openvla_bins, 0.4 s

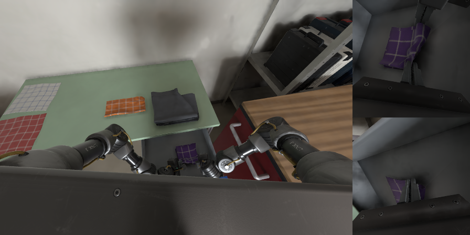R 149 268 796, -8 9 99, 17 98 -8, 2. L 27 288 784, 42 0 91, 17 98 -8, 4. Base. Head 3 58. Camera 1512, 0 -53 -85

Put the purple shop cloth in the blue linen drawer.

129 134 129 128 128 128 3 128 133 129 128 128 128 0 128 128 128 128 128
